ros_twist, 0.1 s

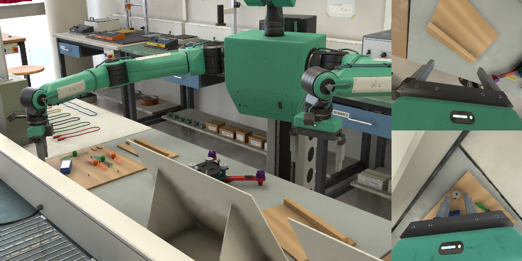R 729 -537 51, 0 0 -100, -77 -63 0, 34. L 564 382 171, 0 0 -100, -3 -100 0, 110. Base. Camera 1688 825 680, -76 -56 -33, -58 81 -4

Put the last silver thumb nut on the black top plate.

right_twist: {linear: {x: 0.000, y: 0.000, z: -0.040}, angular: {x: 0.00, y: 0.00, z: 0.00}}
right_gripper: {position: 0.034}
left_twist: {linear: {x: 0.000, y: 0.000, z: 0.000}, angular: {x: 0.00, y: 0.00, z: 0.00}}
left_gripper: {position: 0.110}
cmd_vel: {linear: {x: 0.000, y: 0.000}, angular: {z: 0.00}}
